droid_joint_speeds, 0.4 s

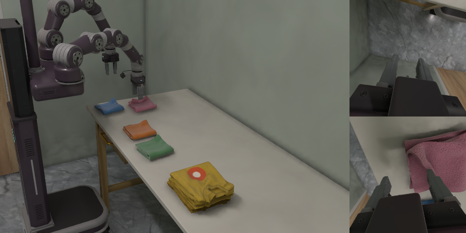R joints -33 79 0 54 0 45 31, 516 105 833, 1 1 -100, 2 -100 -1, 76. L joints 20 25 44 81 0 30 -109, 431 324 920, 0 0 -100, -100 -2 0, 40. Torso joints 773. Base. Camera -290 -1797 1648, 44 79 -42, 88 -48 3

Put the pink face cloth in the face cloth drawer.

[-0.01, 0.01, 0.00, -0.04, 0.31, -0.08, -0.22, 0.19, 0.00, 0.00, 0.00, 0.00, 0.00, 0.00, 0.00, 0.58, 0.000, 0.000, 0.000, 0.000]
